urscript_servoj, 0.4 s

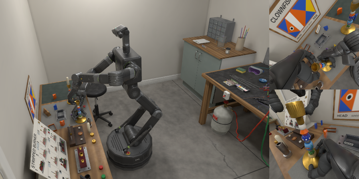R joints 58 0 -80 65 -125 27 -120, 486 240 865, -24 69 -69, 94 34 1, 36, tips 15 12 112, 15 83 113, 6 43 74, -10 40 66, -22 39 60. L joints 117 49 -117 99 95 -65 32, 486 242 1034, -30 8 -95, -92 24 31, 37, tips 15 -21 124, 23 -73 125, 6 -73 125, -10 -40 66, -21 -39 59. Torso joints 325. Base. Camera 522 1670 1943, -29 -81 -51, -94 34 -1
servoj([1.0098, -0.0032, -1.3966, 1.1352, -2.1792, 0.4710, -2.0861]) # right
rq_move(158) # right
set_thumb([0.015, 0.012, 0.112]) # right
set_index([0.015, 0.083, 0.113]) # right
set_middle([0.006, 0.043, 0.074]) # right
set_ring([-0.010, 0.040, 0.066]) # right
set_little([-0.022, 0.039, 0.060]) # right
servoj([2.0379, 0.8599, -2.0441, 1.7207, 1.6594, -1.1291, 0.5672]) # left
rq_move(155) # left
set_thumb([0.015, -0.021, 0.124]) # left
set_index([0.023, -0.073, 0.125]) # left
set_middle([0.006, -0.073, 0.125]) # left
set_ring([-0.010, -0.040, 0.066]) # left
set_little([-0.021, -0.039, 0.059]) # left
set_torso([0.325])
set_base([0.000, 0.000, 0.0000])

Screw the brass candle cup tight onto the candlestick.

servoj([1.0042, -0.0063, -1.4041, 1.1199, -2.1708, 0.4733, -2.0940]) # right
rq_move(165) # right
set_thumb([0.011, 0.013, 0.112]) # right
set_index([0.013, 0.081, 0.114]) # right
set_little([-0.021, 0.039, 0.060]) # right
servoj([2.1194, 0.7521, -2.1565, 1.7501, 1.5792, -1.3337, 1.6719]) # left
rq_move(157) # left
set_middle([0.006, -0.074, 0.125]) # left
set_base([0.000, 0.000, 0.0003])
